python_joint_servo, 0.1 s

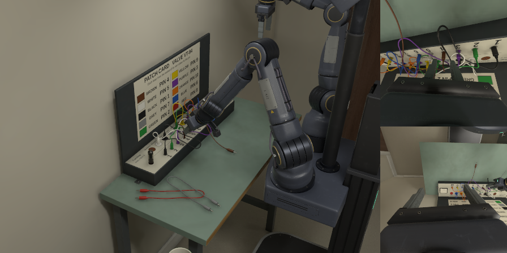R joints -41 8 -40 66 -16 108 -9, 392 -308 463, -1 0 -100, -10 100 0, 100. L joints -44 43 -39 114 -62 -11 60, 537 76 123, 59 -22 -78, 34 94 0, 32. Torso joints 517. Base. Camera -248 1397 1110, 43 -73 -53, -86 -51 0
right.servo_j([-0.707, 0.137, -0.693, 1.153, -0.274, 1.884, -0.163])
right.gripper.move(0.100)
left.servo_j([-0.766, 0.757, -0.683, 1.994, -1.085, -0.193, 1.042])
left.gripper.move(0.032)
torso.move(0.517)
base.move(0.000, 0.000, 0.000)

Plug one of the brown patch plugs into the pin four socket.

right.servo_j([-0.706, 0.139, -0.693, 1.151, -0.273, 1.884, -0.164])
left.servo_j([-0.563, 0.625, -0.385, 1.986, -1.250, 0.039, 1.103])
